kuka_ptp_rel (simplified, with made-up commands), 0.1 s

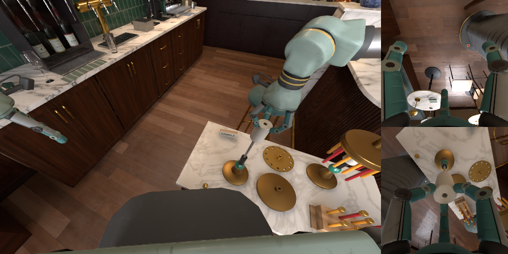R joints 130 53 -124 123 -99 93 -58, 399 -268 411, 1 0 -100, 1 -100 0, 40, tips 0 -27 146, 23 14 146, -26 14 147. L joints 136 78 -113 122 -118 131 -93, 334 400 460, 0 0 -100, 0 -100 0, 142, tips 0 82 147, 71 -41 147, -71 -41 147. Torso joints 468. Base. Camera 102 -4 760, 64 -4 -76, -6 -100 0

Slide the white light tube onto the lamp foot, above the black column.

R: PTP_REL {A1 -0.23, A2 0.02, A3 -0.02, A4 0.05, A5 -0.16, A6 -0.18, A7 0.15}
R: GRIP(25.2)
